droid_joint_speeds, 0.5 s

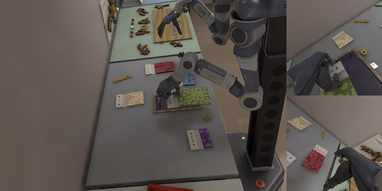R joints 95 24 -56 129 42 -103 -12, 346 -352 193, 0 0 -100, 100 0 0, 96, tips 15 -12 123, 21 106 124, 4 106 125, -13 107 122, -28 104 102. L joints -46 -4 26 120 -3 -83 23, 388 93 83, -7 -15 -99, -100 0 7, 17, tips 17 -25 107, 17 -68 108, 6 -45 63, -10 -44 56, -22 -42 51. Torso joints 620. Base. Camera 390 1211 944, 9 -80 -60, -99 -1 -14

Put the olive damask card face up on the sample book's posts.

[0.00, 0.00, 0.00, 0.00, 0.00, 0.00, 0.00, 0.00, 0.000, 0.000, 0.000, 0.000, 0.000, 0.000, 0.000, 0.000, 0.000, 0.000, 0.000, 0.000, 0.000, 0.000, 0.000, -0.03, 0.09, -0.03, -0.08, -0.09, -0.01, 0.03, 0.98, 0.000, 0.000, 0.000, 0.000, 0.000, 0.000, 0.000, 0.000, 0.000, 0.000, 0.000, 0.000, 0.000, 0.000, 0.000, 0.000, 0.000, 0.000, 0.000]
